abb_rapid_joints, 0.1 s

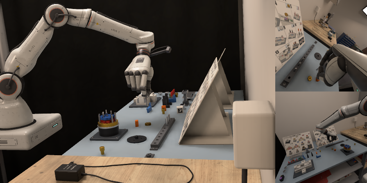R joints -31 35 81 -71 110 96, 617 156 128, 2 -11 -99, -4 -99 11, 0, tips 24 54 155, 26 77 157, 10 63 89, -14 61 80, -31 59 72. Torso joints 506. Base. Camera 948 -1182 424, -26 95 -19, 96 25 -9
MoveAbsJ [-30.6,34.5,81.1,-71.4,109.7,96.2], vmax, fine, tool0;
g_MoveTo 0.0;
Set_thumb [24.2,54.1,154.7];
Set_index [26.2,77.1,156.8];
Set_middle [9.5,63.5,89.5];
Set_ring [-14.2,61.0,79.7];
Set_little [-31.0,58.9,72.4];
Set_torso [506.2];
Set_base [0.0,0.0,0.0];

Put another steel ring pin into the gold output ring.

MoveAbsJ [-27.8,33.4,81.6,-70.9,123.6,99.7], vmax, fine, tool0;
Set_thumb [25.2,62.6,150.2];
Set_index [27.5,69.6,152.7];
Set_middle [9.5,63.5,89.4];
Set_ring [-14.4,61.4,79.1];
Set_little [-30.3,58.7,72.7];
Set_base [-0.1,0.1,0.0];
